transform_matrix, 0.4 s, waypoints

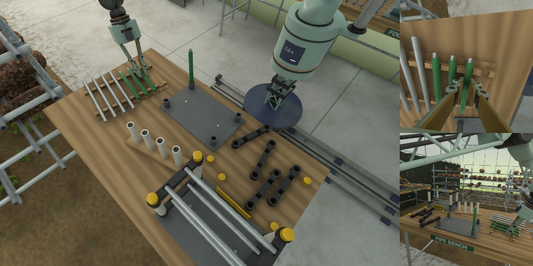R 846 -495 37, 8 37 -93, -98 20 0, 18. Camera 1248 312 777, -39 -36 -85, -69 72 1
matrix: -0.184 -0.980 0.079 0.846 -0.909 0.200 0.366 -0.495 -0.374 -0.005 -0.927 0.037; gripper: 0.018

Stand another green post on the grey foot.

matrix: -0.189 -0.979 0.078 0.849 -0.912 0.205 0.355 -0.482 -0.364 -0.004 -0.932 0.098; gripper: 0.000
